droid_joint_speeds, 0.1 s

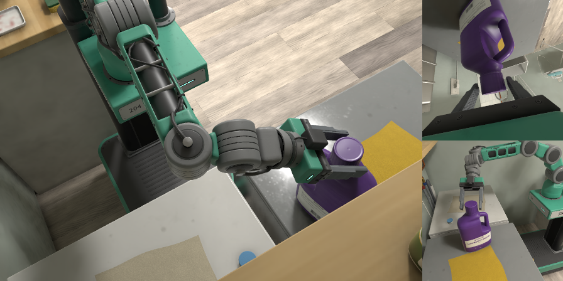R joints 5 34 25 45 -73 29 -15, 676 240 272, 21 82 -53, -97 25 0, 73. Torso joints 530. Camera 933 -140 1007, -49 19 -85, 49 87 -8

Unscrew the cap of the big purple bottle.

[-0.12, -0.87, 0.48, 0.68, 0.76, -0.35, -0.16, 0.34, 0.000]
